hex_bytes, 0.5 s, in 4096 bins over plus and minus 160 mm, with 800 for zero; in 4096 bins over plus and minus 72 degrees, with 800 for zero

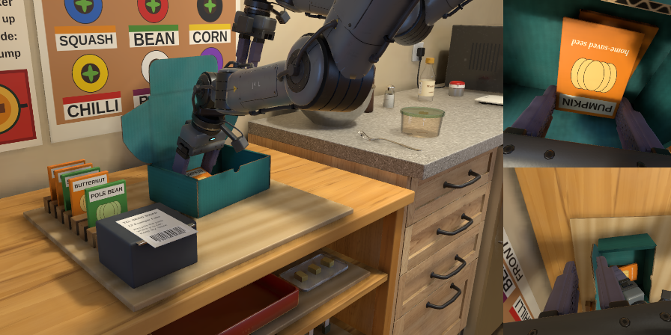R -12 131 1191, -20 98 -1, 76 14 -64, 26. L -129 345 1003, -29 92 25, -65 0 -76, 74. Base. Camera 406, 0 31 95, 100 -1 0

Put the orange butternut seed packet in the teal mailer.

800800800800800800B9480E7FC8E28017F27FF18C800800800
